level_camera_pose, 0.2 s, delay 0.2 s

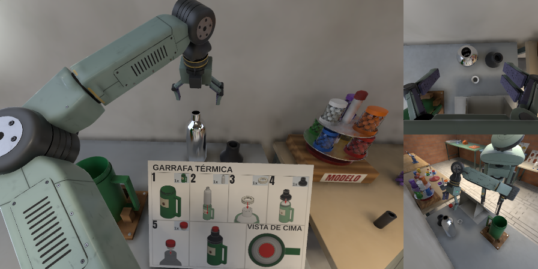R -12 234 524, 2 90 44, 100 1 -7, 120. Base. Camera 572, 0 59 81, 100 0 0
R497558381502590544600501493120 B500500500

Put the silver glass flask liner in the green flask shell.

R494564387501589545600500498120
